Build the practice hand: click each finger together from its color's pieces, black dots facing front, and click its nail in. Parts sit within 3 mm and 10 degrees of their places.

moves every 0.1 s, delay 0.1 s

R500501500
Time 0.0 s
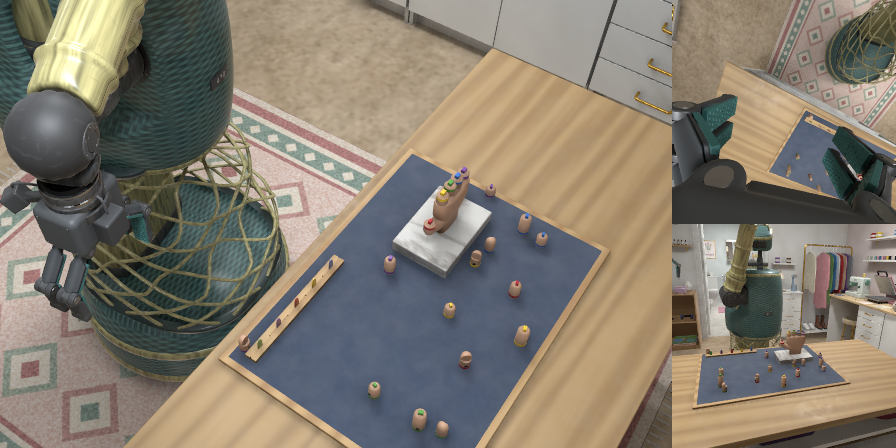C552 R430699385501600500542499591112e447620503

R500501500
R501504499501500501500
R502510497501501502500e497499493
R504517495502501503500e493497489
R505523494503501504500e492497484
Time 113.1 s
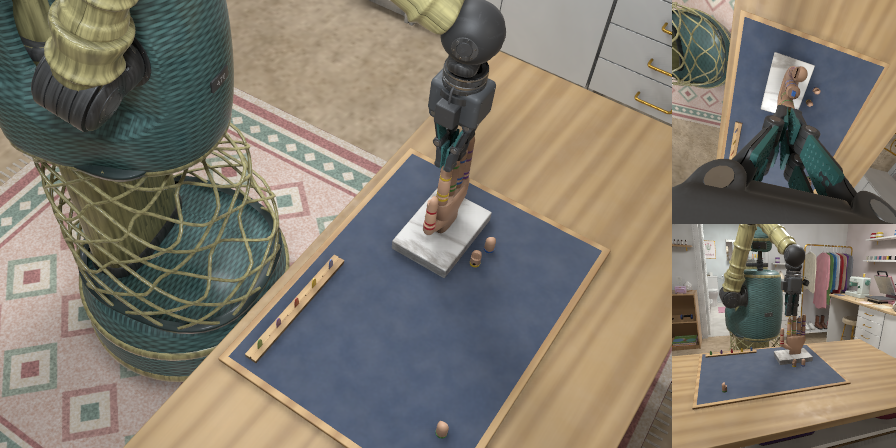C552 R543731466499600499582500442004e443619506

R500519500
R500520500
hold
R500518500499500502500
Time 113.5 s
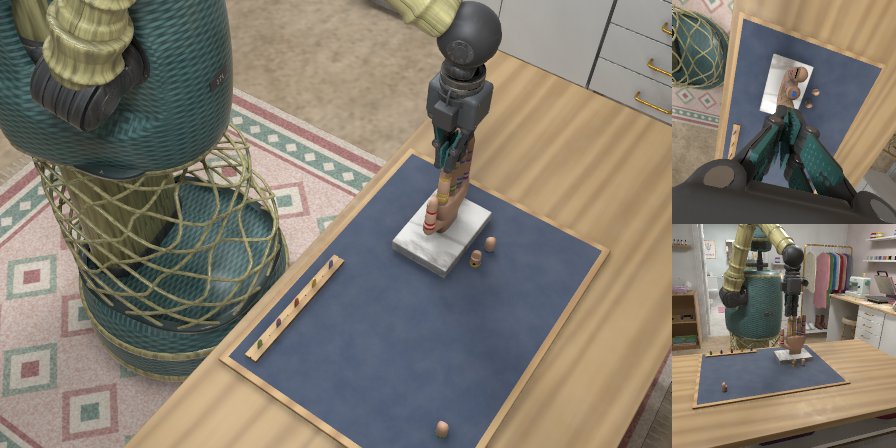C552 R543732466501600500582499442004e443619505

hold
R500517500
R500509500
R500501500
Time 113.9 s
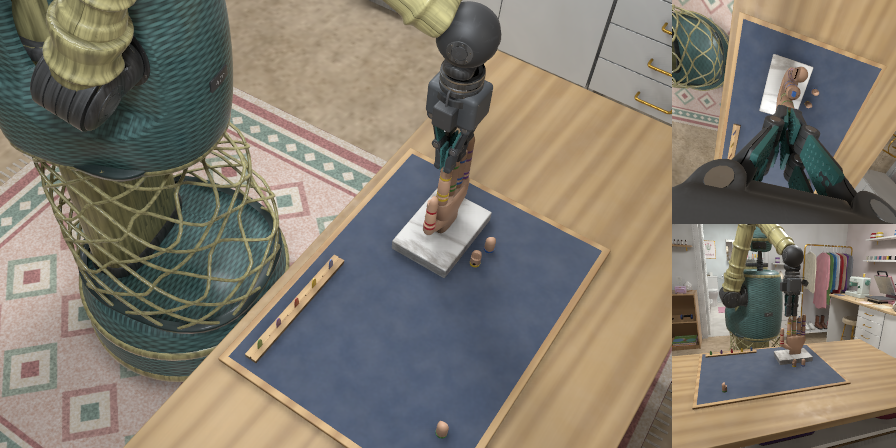C552 R543732466501600500582499443004e443619505

R500499500
hold
R500499500
hold
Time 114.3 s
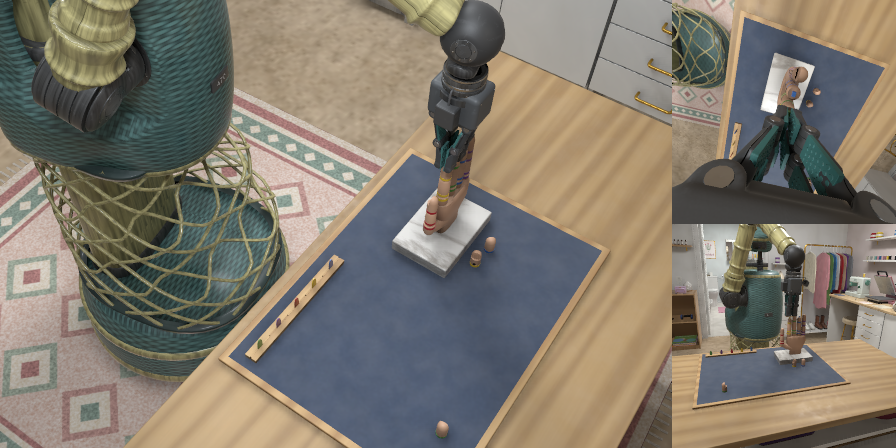C552 R543732466500600499582500443004e443619506

R500501500
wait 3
R500501500500500500510
R500501500500500500507
hold
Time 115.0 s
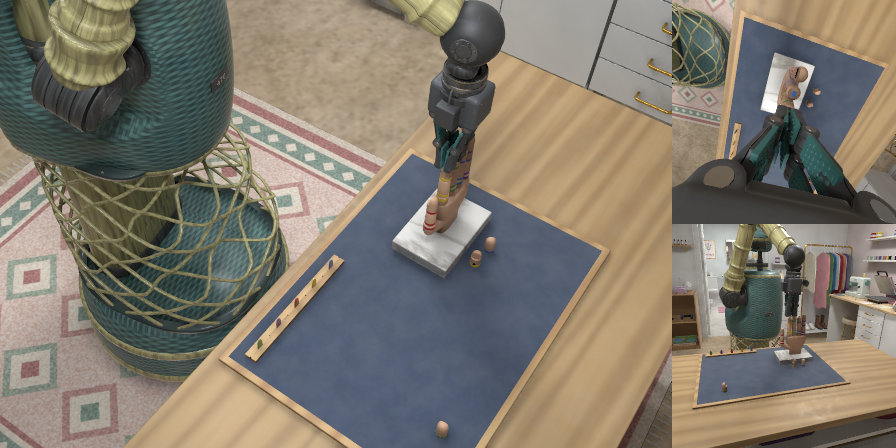C552 R543732466500600499582500443004e443619506

hold
hold
R498497496
R497493489500499500500
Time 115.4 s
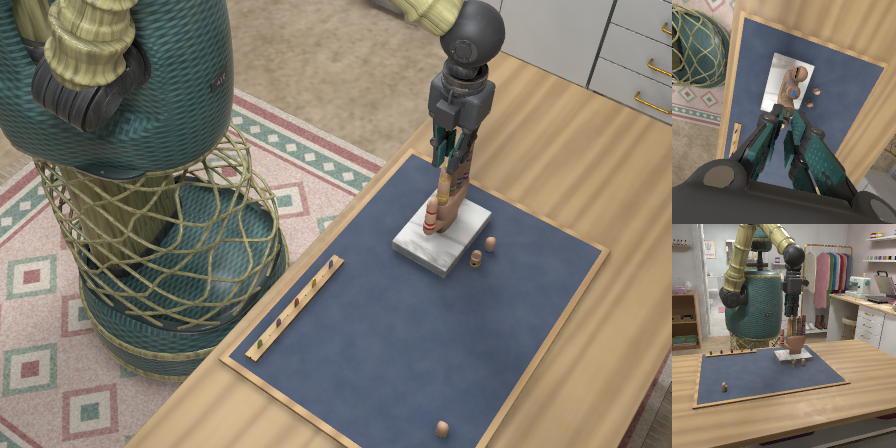C552 R543731466500600499582500443013e443619506

R493496472500494500500
R490506454500489500500
R490516443500482500500
R491521439500475501500e496509438
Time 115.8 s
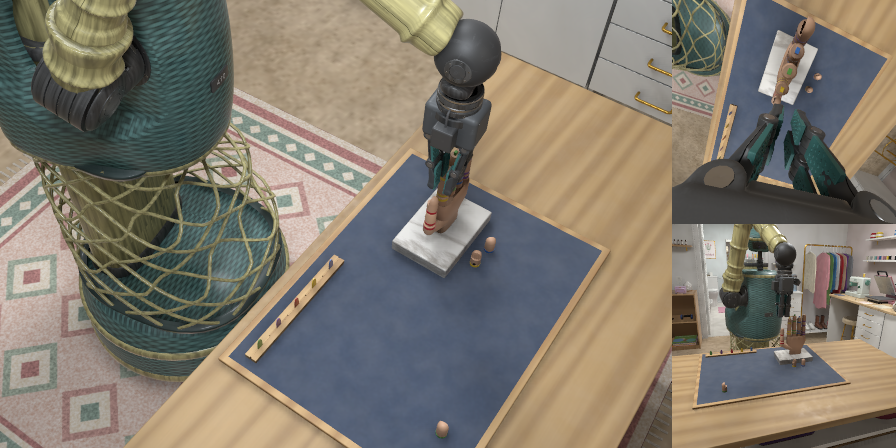C552 R540731451500600499588500453013e441619498

R494523438500470500500e495513433
R496525438500468500500e495518433
R497528439499467500500e496522435
R499528439499466500500e496526436
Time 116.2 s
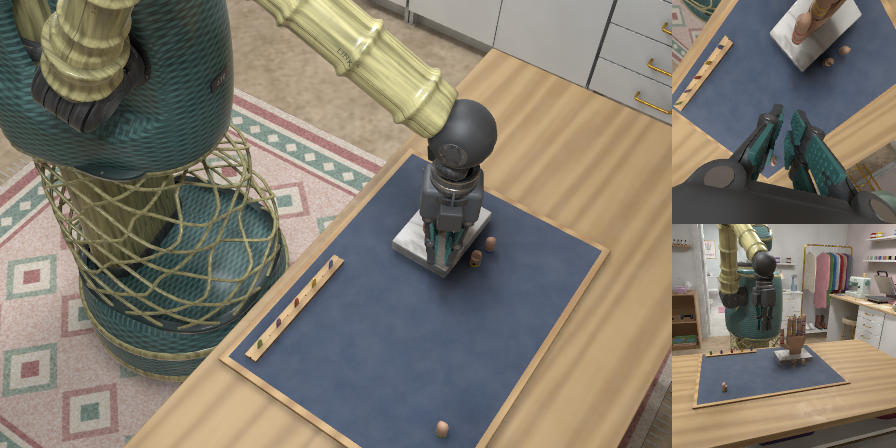C552 R538741424500600500600500496013e440625469

R502528440499466500500e497530438
R504529441499467500506
R505530441500467500500
R507530442500468500500
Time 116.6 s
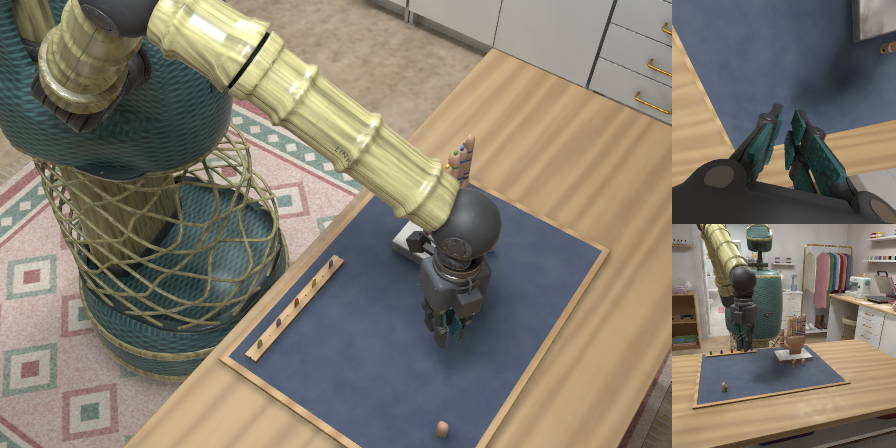C552 R538754398500600499590500545019e439638442

R508529447499473499500
R509527455499479499500
R508522467499487499500
R507519478499493500500
